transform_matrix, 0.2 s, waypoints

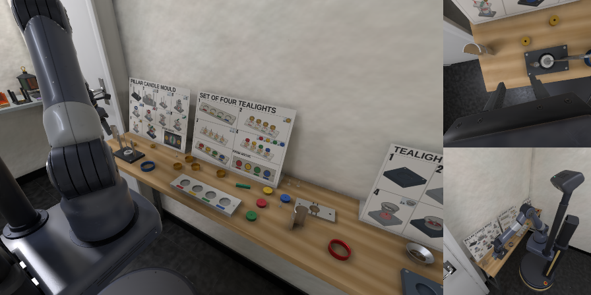R 333 449 116, 24 1 -97, 11 -99 2, 53. Base. Camera -91 -452 535, 73 46 -51, 54 -84 1
matrix: 0.966 0.110 0.236 0.333 0.110 -0.994 0.010 0.449 0.236 0.016 -0.972 0.116; gripper: 0.053
base: 0.000 0.000 0.000

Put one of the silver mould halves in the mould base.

matrix: 0.991 -0.015 0.132 0.372 -0.013 -1.000 -0.015 0.491 0.132 0.013 -0.991 0.114; gripper: 0.056
